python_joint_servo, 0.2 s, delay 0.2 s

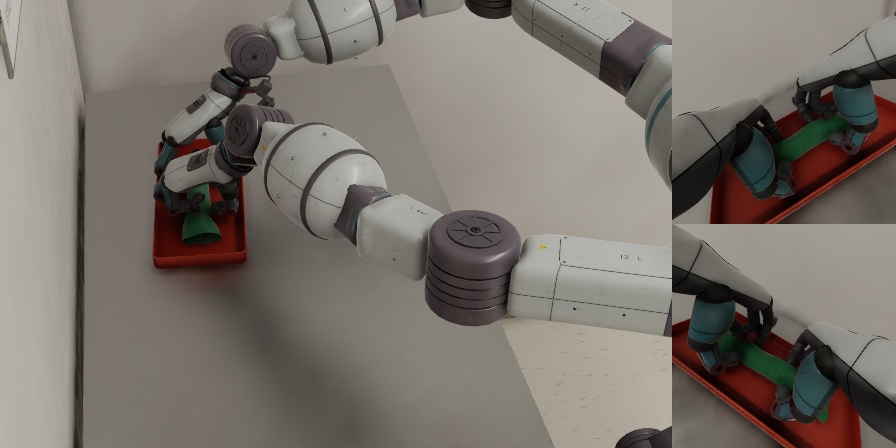R joints -34 119 55 75 119 -39 -3, 882 -493 10, -1 23 -97, 99 14 2, 21, tips 24 29 135, 25 87 135, 8 55 92. L joints 126 -14 -93 49 66 -57 65, 885 -408 15, -3 -23 -97, -98 19 -2, 21, tips 24 -29 134, 25 -87 135, 9 -54 92. Torso joints 309. Base. Camera 873 1093 1135, -11 -78 -61, -99 15 -1
right.servo_j([-0.597, 2.072, 0.967, 1.314, 2.078, -0.682, -0.046])
right.gripper.move(0.021)
right.move_thumb(0.024, 0.029, 0.135)
right.move_index(0.025, 0.087, 0.135)
right.move_middle(0.008, 0.055, 0.092)
left.servo_j([2.194, -0.242, -1.631, 0.861, 1.158, -0.988, 1.133])
left.gripper.move(0.021)
left.move_thumb(0.024, -0.029, 0.134)
left.move_index(0.025, -0.087, 0.135)
left.move_middle(0.009, -0.054, 0.092)
torso.move(0.309)
base.move(0.000, 0.000, 0.000)

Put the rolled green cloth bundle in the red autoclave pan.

right.servo_j([-0.563, 2.064, 0.966, 1.325, 2.067, -0.702, -0.034])
right.move_thumb(0.024, 0.029, 0.133)
right.move_index(0.026, 0.087, 0.136)
right.move_middle(0.009, 0.054, 0.093)
left.servo_j([2.213, -0.231, -1.619, 0.885, 1.155, -1.003, 1.141])
left.gripper.move(0.020)
left.move_thumb(0.024, -0.029, 0.133)
left.move_index(0.025, -0.088, 0.135)
left.move_middle(0.009, -0.054, 0.093)
